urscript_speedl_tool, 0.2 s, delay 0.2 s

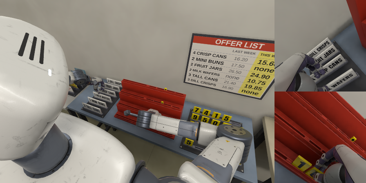R 25 700 490, 1 100 6, 41 -6 91, 3, tips 15 37 125, 24 56 126, 6 55 126, -10 42 59, -22 40 54. L -316 666 762, 1 100 3, -45 3 -89, 25, tips 15 -27 124, 24 -68 125, 6 -67 125, -10 -40 66, -21 -39 60. Base. Camera 1571, -5 67 74, 100 8 0

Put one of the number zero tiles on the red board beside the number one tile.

speedl(in_tool([-0.050, 0.000, -0.085, 0.00, 0.00, 0.00]), a=5) # right
rq_move(183) # right
set_thumb([0.000, -0.041, -0.005]) # right
set_index([-0.001, 0.038, -0.006]) # right
set_middle([0.000, 0.045, -0.005]) # right
set_ring([0.000, 0.001, 0.016]) # right
set_little([-0.001, 0.000, 0.013]) # right
speedl(in_tool([0.000, 0.000, 0.000, 0.00, 0.00, 0.00]), a=5) # left
rq_move(187) # left
set_thumb([0.000, 0.000, 0.000]) # left
set_index([0.000, 0.000, 0.000]) # left
set_middle([0.000, 0.000, 0.000]) # left
set_ring([0.000, 0.000, 0.000]) # left
set_little([0.000, 0.000, 0.000]) # left
set_base([0.000, 0.000, 0.00])
